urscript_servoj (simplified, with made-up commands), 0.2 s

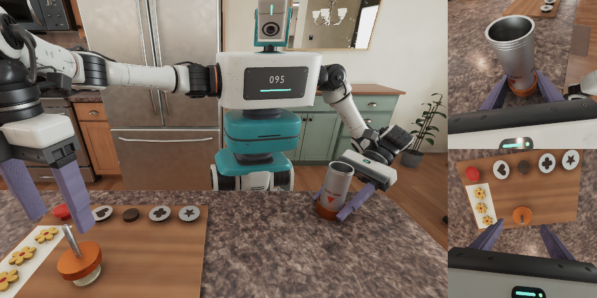R joints 111 63 -97 71 -85 104 -147, 489 -489 163, 0 0 -100, 43 90 0, 90. L joints 11 37 -16 125 -106 73 -34, 403 77 21, 23 -76 -60, -96 -29 0, 65. Torso joints 385. Base. Camera 783 -273 411, -88 15 -45, 17 99 0
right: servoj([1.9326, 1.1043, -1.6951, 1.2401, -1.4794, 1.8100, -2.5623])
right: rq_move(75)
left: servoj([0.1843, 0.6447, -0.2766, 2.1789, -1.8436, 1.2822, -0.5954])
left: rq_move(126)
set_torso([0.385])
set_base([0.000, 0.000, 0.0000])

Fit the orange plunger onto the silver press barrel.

right: servoj([1.9174, 1.1123, -1.6969, 1.2524, -1.4811, 1.7926, -2.5576])
left: servoj([0.1851, 0.6445, -0.2770, 2.1789, -1.8440, 1.2832, -0.5939])
left: rq_move(145)
set_base([0.000, 0.000, 0.0003])
